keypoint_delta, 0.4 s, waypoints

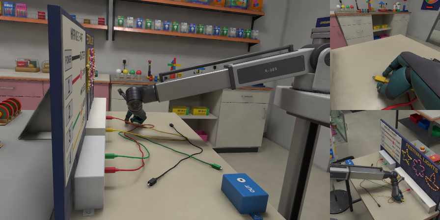R -151 349 1193, -46 81 35, 61 1 79, 6, tips 17 31 121, 15 67 123, 6 36 87, -8 31 78, -18 32 70. Base. Camera 363, 2 23 97, 100 -7 0

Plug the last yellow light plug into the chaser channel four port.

R500498500504501505497501496t499509497i501490499m500497493r500498494l502498494
